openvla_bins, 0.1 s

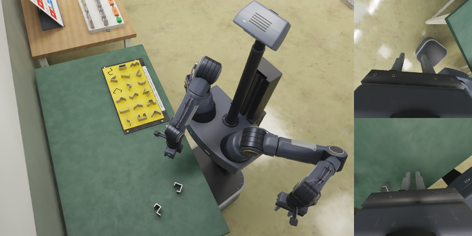R -24 183 1522, -6 54 84, 36 -78 52, 13. L 447 390 1281, -6 54 84, -91 -38 18, 45. Base. Camera 1457, 6 -54 -84

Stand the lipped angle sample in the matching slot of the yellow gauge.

133 143 119 128 128 127 31 128 128 128 128 128 128 105 128 128 128
